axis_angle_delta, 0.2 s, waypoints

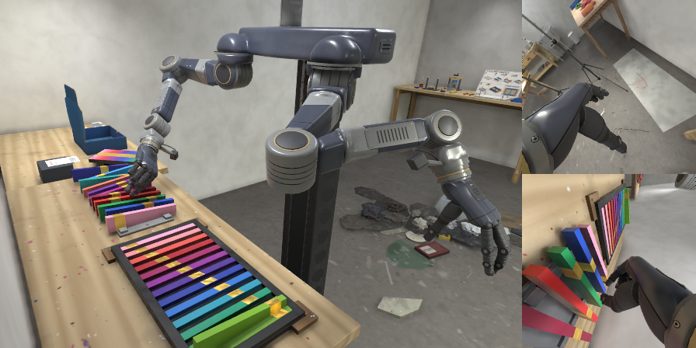R 461 -192 933, 74 1 -68, 0 100 1, 8, tips 14 31 124, 15 63 125, 6 44 74, -10 40 66, -21 39 59. L 90 570 1000, 4 -4 -100, -4 -100 4, 96, tips 15 12 123, 21 -106 124, 4 -106 125, -13 -107 122, -28 -104 102. Base. Camera 730 743 1371, -59 -71 -38, -78 62 3

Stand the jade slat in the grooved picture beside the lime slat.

right position: 0.0 -0.9 -1.2; rotation: -0.57 -0.81 -0.14 0.4; thumb: 0.0 0.0 0.0; index: 0.0 0.0 0.0; middle: 0.0 0.0 0.0; ring: 0.0 0.0 0.0; little: 0.0 0.0 0.0
left position: 0.0 0.0 0.0
base: 0.0 0.0 0.0
